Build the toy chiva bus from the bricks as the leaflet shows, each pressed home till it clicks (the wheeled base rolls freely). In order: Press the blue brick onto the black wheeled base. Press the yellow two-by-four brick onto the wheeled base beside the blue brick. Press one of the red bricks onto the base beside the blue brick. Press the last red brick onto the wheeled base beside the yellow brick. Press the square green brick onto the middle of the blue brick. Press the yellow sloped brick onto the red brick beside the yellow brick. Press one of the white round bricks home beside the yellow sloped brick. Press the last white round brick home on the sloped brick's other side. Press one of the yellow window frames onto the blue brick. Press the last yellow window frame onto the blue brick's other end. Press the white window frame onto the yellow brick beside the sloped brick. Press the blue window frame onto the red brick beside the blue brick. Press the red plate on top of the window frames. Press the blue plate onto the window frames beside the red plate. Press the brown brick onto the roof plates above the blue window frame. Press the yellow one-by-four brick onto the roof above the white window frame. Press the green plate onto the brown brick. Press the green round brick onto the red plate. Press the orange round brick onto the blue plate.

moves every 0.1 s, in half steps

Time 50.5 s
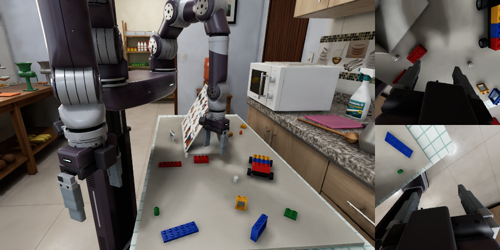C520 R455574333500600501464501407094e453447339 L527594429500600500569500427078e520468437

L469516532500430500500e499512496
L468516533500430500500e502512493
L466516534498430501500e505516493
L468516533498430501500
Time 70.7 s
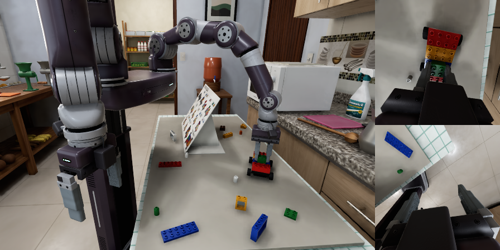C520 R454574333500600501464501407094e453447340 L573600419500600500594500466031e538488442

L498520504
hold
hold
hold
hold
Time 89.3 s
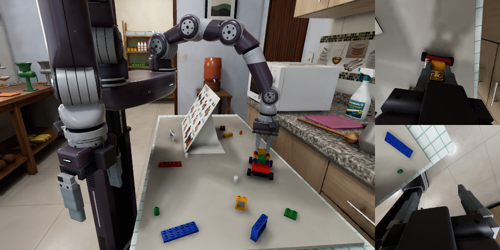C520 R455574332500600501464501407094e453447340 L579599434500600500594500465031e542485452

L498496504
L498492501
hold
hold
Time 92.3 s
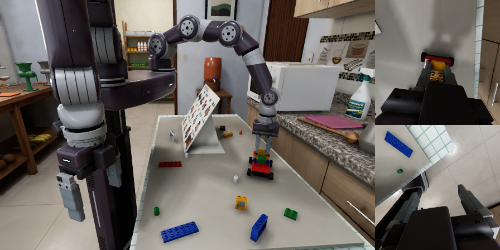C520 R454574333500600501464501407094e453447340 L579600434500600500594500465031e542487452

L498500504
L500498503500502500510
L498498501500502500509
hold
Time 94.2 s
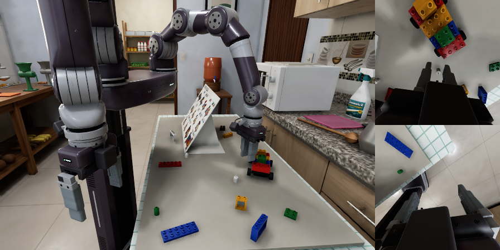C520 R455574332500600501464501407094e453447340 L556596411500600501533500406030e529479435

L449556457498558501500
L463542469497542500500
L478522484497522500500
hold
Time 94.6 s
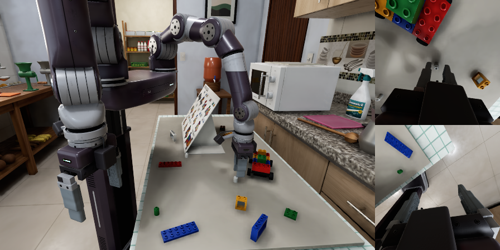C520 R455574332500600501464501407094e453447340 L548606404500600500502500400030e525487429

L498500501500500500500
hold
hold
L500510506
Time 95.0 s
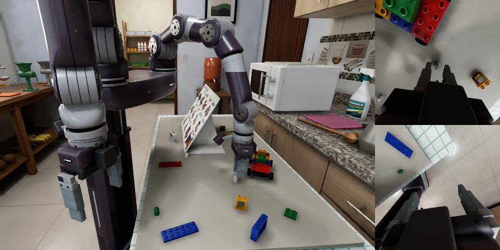C520 R455574332500600501464501407094e453447340 L548606403500600500501500400030e525488429

L499524508
L500530506
L500528503
L498516504
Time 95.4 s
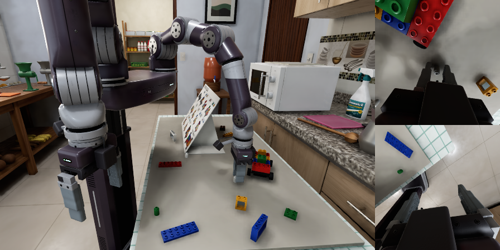C520 R455574333500600501464501407094e453447340 L548612404500600500502500400030e525493429

hold
hold
L498498501500500500478
hold
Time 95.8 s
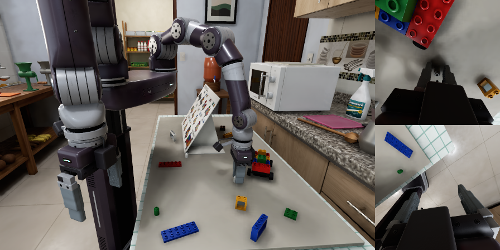C520 R455574332500600501464501407094e453447340 L548612404500600500502500400016e525494429

hold
hold
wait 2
L502472506
L511444509500504500500
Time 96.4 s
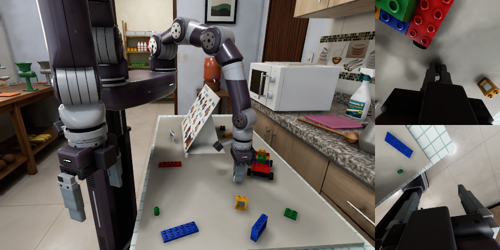C520 R455574332500600501464501407094e453447340 L548611405500600500501500400014e525492429

L531426523500510500500
L552424539500516500500
L570430550500520500500
L577442555500522500500
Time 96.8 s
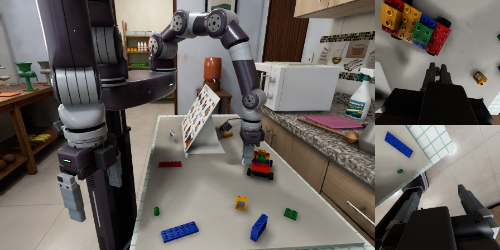C520 R455574333500600501464501407094e453447340 L558596411500600499491499400014e530479436

L584458560502522499500
L591474562502522499500
L593490565502524499500
L589502563502522499500
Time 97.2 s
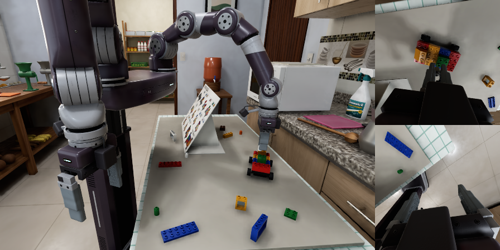C520 R455574333500600501464501407094e453447340 L574590422500600499477499403014e538478447

L573506553502518499500
L552506539500512497500
L530502522500506497500
hold
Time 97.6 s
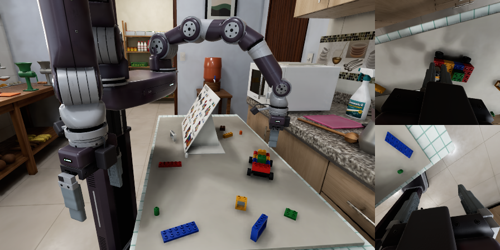C520 R455574333500600501464501407094e452447340 L588591433500600500465500406014e544483453

hold
hold
L495510504
L494522505
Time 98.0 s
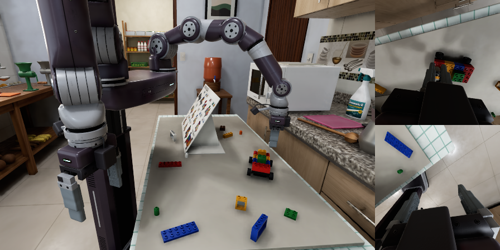C520 R455574332500600501464501407094e452447340 L588592433500600500465500406014e544484453

L495528504
L498524504500500500500
L497518503
L497510503
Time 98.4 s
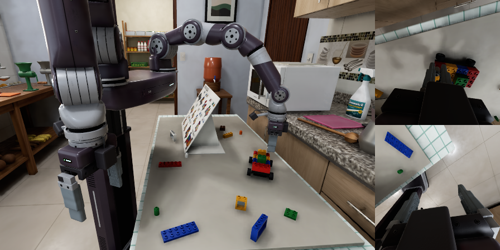C520 R455574333500600501464501407094e452447340 L587597433500600500465500406014e544489453

hold
hold
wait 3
L498500504
L497502503
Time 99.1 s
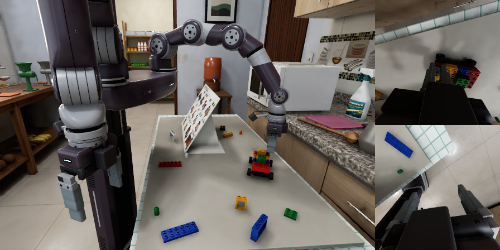C520 R455574333500600501464501407094e452447340 L587598433500600500465500406014e544489453

L497502503
L498502501
L500504503
L500504503
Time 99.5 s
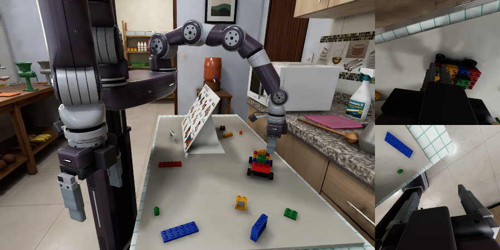C520 R455574333500600501464501407094e452447340 L587599433500600500465500406014e544490452

hold
hold
L498504501
L498506501
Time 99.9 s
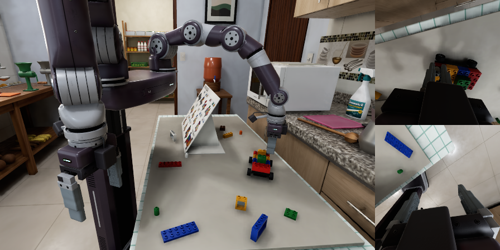C520 R455574333500600501464501407094e453447340 L587599433500600500465500406014e544490452

L500508503
L500510503
L500512503
L500514503
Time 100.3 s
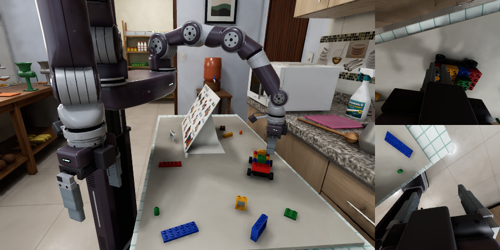C520 R454574333500600501464501407094e453447340 L587600433500600500465500406014e544491453

hold
hold
hold
L500508503
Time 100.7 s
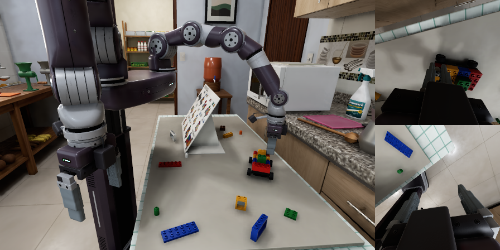C520 R454574333500600501464501407094e453447340 L587600433500600500465500406014e544491453

L500502503
L500500503
L498498501500500500510
L498498501499500498507
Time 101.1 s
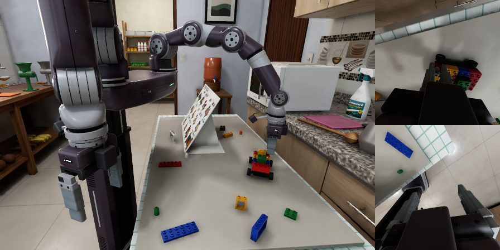C520 R455574333500600501464501407094e453447340 L587600433500600501465500406023e544491452

hold
hold
hold
hold
L497474503
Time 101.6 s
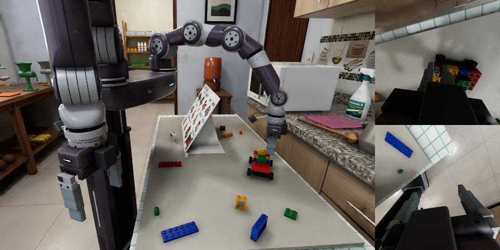C520 R455574333500600501464501407094e452447340 L587600433500600500465500406021e544490452

L489450499500498500500
L460448490500484500500
L426458479498468501508
L408472474498460501500
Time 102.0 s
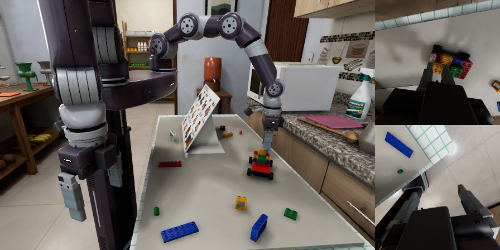C520 R455574333500600501464501407094e452447340 L579590431501600500477500403030e540478450

L403482470501456502500
L402488469500456503500
L400490470500456503500
L400492476498456501500
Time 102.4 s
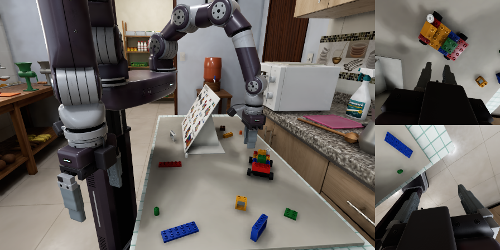C520 R455574332500600501464501407094e453447340 L558587423500600500509500400029e531469443

L399492481498454501500
L397498491498452501500
L395506504500450503500
L399514521500450503500
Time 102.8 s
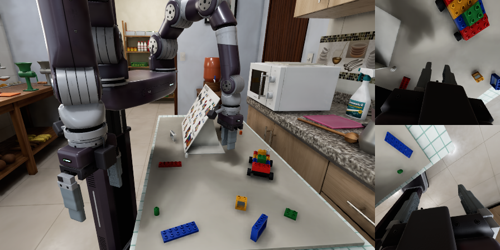C520 R455574332500600501464501407094e453447340 L537587421501600500543500410029e520464437

L405518534498452501500
L412524548500452500500
L419530557501454502500e481518482
L423532561501456502500e483528483
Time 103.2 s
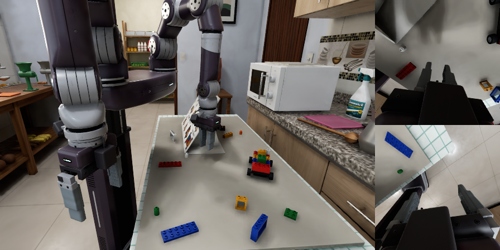C520 R455574333500600501464501407094e453447340 L518593429500600500571500430029e514466433

L428530560498460501500e483532486
L441524551498468501500e485532489
L457518539500476500500e488526489
L477510522500488500500
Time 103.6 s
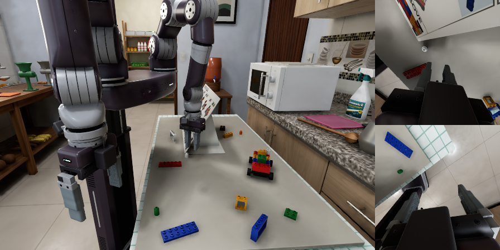C520 R455574332500600501464501407094e453447340 L506598439500600500585500448029e511472431

hold
hold
hold
hold
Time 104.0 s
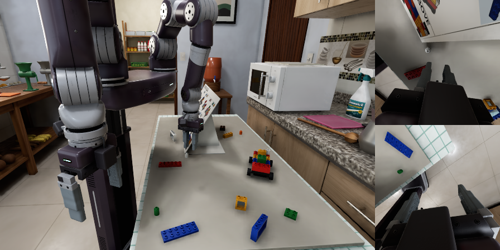C520 R455574332500600501464501407094e453447340 L504599440500600500587500451029e511472430

B499501500
B493505501
B484510502
B479513503
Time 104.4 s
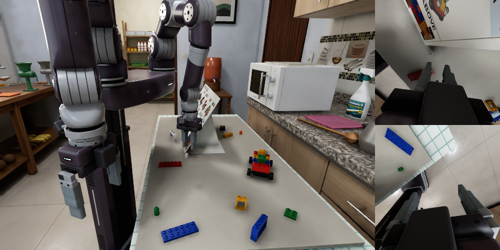C520 R453575336500600501465501406094e451447343 L502599444500600500587500451029e509472434

B483511503
hold
hold
hold
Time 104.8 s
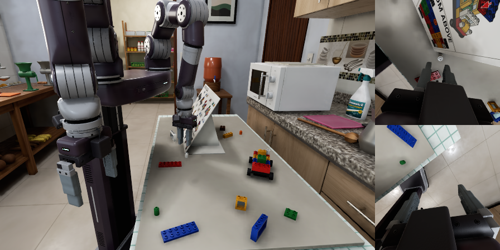C520 R450574340501600500465500406094e448447347 L499598448500600500587500451029e506472438

hold
hold
hold
hold
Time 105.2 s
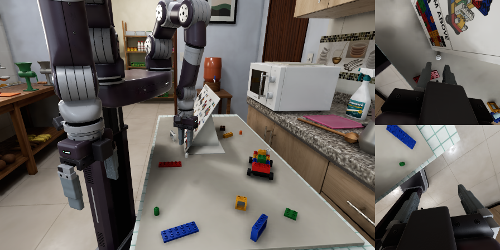C520 R450574340500600501465501406094e448447347 L499598448500600500587500451029e506472438

hold
hold
L502518499
L500538500
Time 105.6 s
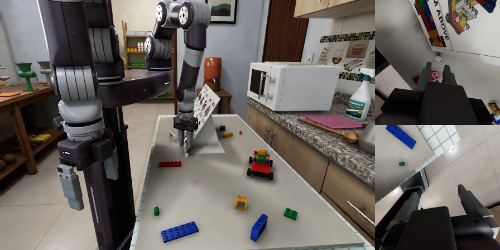C520 R450574339500600501465501406094e448447347 L499601448500600500587500451029e506474437

L500548503
L501546502
L500542500
L500534500
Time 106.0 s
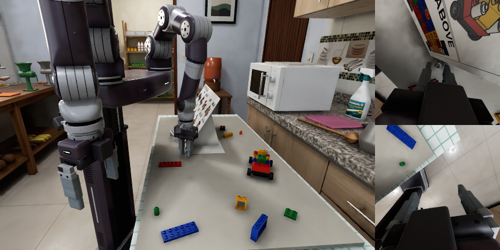C520 R450574340500600501465501406094e448447347 L499611447500600500587500451029e507485436

L498520501
hold
hold
L500498503500500500479
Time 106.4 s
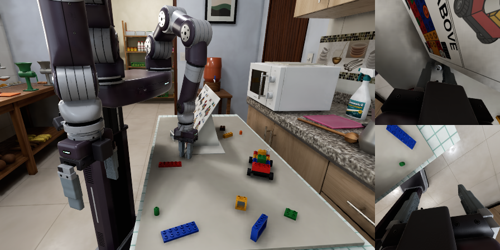C520 R450574340500600501465501406094e448447347 L499613447500600500587500451029e507487435

hold
hold
hold
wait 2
L498470501
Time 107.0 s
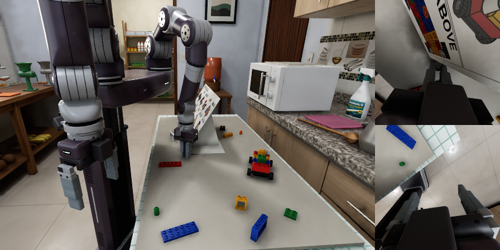C520 R450574340500600501465501406094e448447347 L499613447500600500587500451015e508487435

L502442499
L516422488500508500500
L533418474500520500500
L556432457500536500500
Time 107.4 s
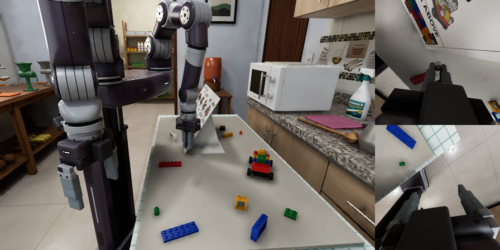C520 R450574340500600501465501406094e448447347 L503598444500600500584500446015e507471439

L572452443500548500500
L581462438501552502500
L585468439502552499500
L592474450500556500500
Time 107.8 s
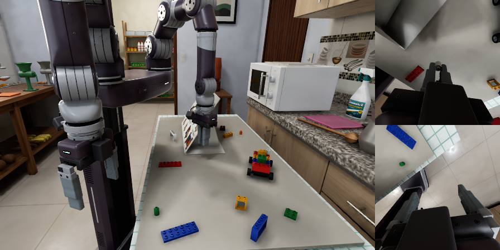C520 R450574340500600501465501406094e448447347 L520590432500600501559501419015e511463441

L598478463498560501500
L603486482499562498500
L605496502499560498500
L603506522499558498500
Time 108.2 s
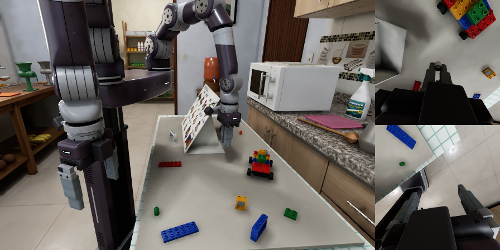C520 R450574340500600501465501406094e448447347 L542587427499600500518500402015e521466446

L602512536500556497500
L599516544500552497500
L595516545500550497500
L577514540500542497500
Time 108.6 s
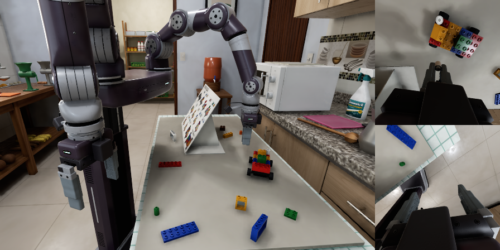C520 R450574340500600501465501406094e448447347 L563590435499600500479500402015e532473455

L556510531500530497500
L529506518500516497500
hold
hold
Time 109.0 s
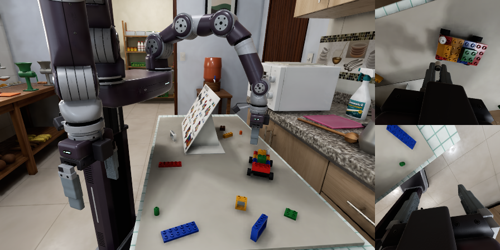C520 R450574340500600501465501406094e448447347 L571592439500600500466500406015e535477458

L497498503500500500500
L498500501
L501512502
L503522500
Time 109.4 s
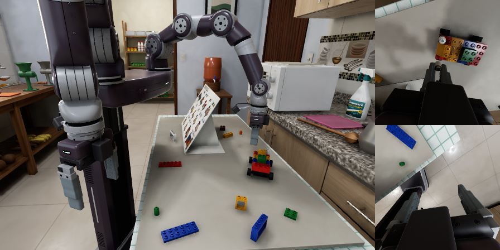C520 R450574340500600501465501406094e448447347 L571592439500600500466500406015e535478458

L503526500
L503522500502502499500
L500516503
L500510503500500500500
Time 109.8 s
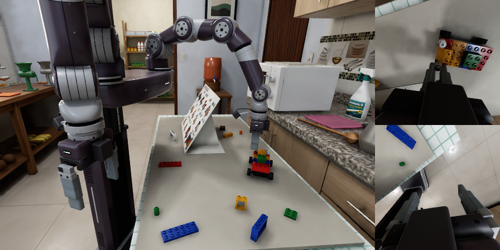C520 R450574340500600501465501406094e448447347 L572598439500600501465501406015e536483457

hold
hold
hold
L498498501
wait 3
L500500503
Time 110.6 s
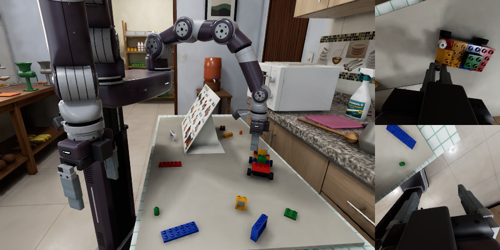C520 R450574340500600501465501406094e448447347 L572598439500600501465501406015e536484457

L501502502
L500502500
L498502501
L497504503
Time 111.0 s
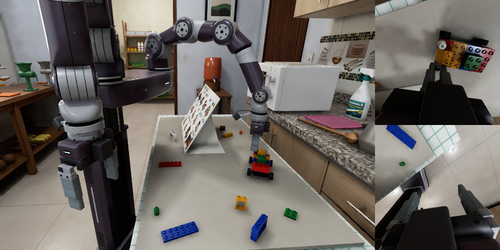C520 R450574340500600501465501406094e448447347 L572599438500600501465501406015e536484457

L500504503
hold
hold
hold
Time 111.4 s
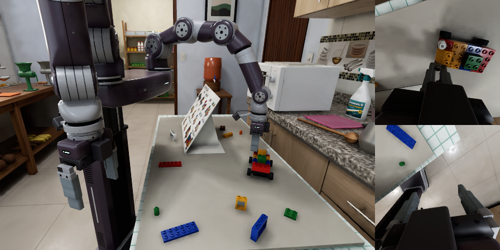C520 R450574340500600501465501406094e448447347 L572599439500600501465501406015e536485457

hold
hold
hold
hold
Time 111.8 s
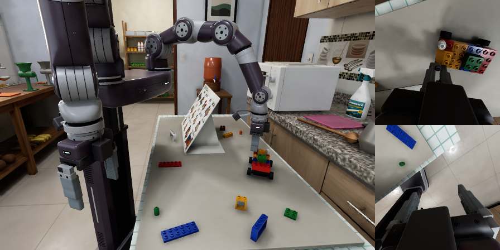C520 R450574340500600501465501406094e448447347 L572599439500600501465501406015e536485457

hold
hold
hold
hold
